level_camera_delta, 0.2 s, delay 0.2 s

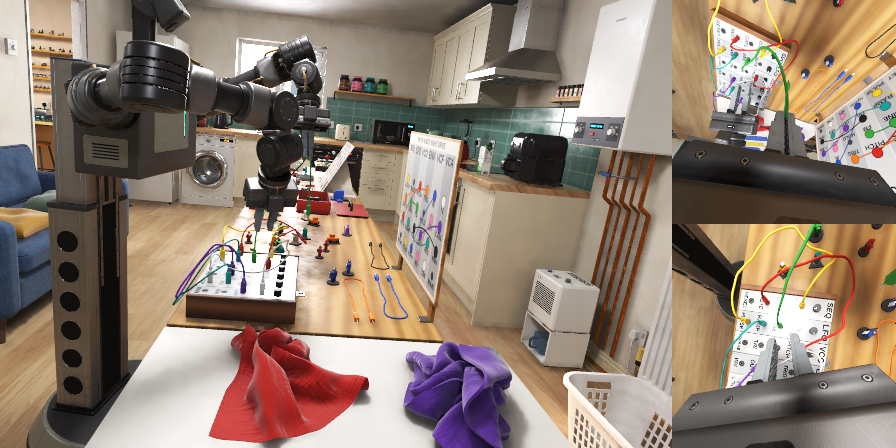R -142 265 1030, -17 89 43, 91 -2 40, 19. L -62 107 1169, 10 91 -41, 97 0 25, 2. Base. Camera 1215, 2 23 97, 100 -10 0

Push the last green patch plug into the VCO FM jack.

R580472535503514503517 L501500500500500500498 B500500500
